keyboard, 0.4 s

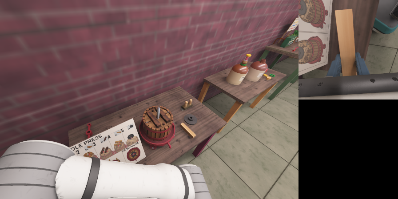R -316 777 54, 10 99 10, 70 0 -71, 30. Base. Camera 833, 0 69 73, 100 0 0

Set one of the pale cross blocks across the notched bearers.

> d38 r72 w40 e2 x30
